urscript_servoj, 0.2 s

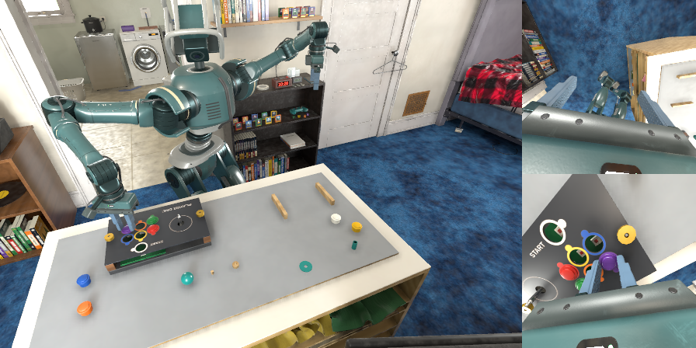R joints 73 133 -90 123 -87 73 52, 141 -540 936, 1 0 -100, -88 -47 -1, 29. L joints 128 69 -97 106 112 -114 71, 370 347 1171, 0 0 -100, 50 -86 0, 110. Torso joints 398. Base. Camera 841 -830 1573, -44 68 -58, 85 53 -2
servoj([1.2803, 2.3258, -1.5769, 2.1524, -1.5218, 1.2732, 0.9012]) # right
rq_move(187) # right
servoj([2.2401, 1.2062, -1.6893, 1.8526, 1.9614, -1.9810, 1.2415]) # left
rq_move(0) # left
set_torso([0.398])
set_base([0.000, 0.000, 0.0000])

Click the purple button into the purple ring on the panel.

servoj([1.2801, 2.3263, -1.5758, 2.1526, -1.5212, 1.2744, 0.9009]) # right
rq_move(167) # right
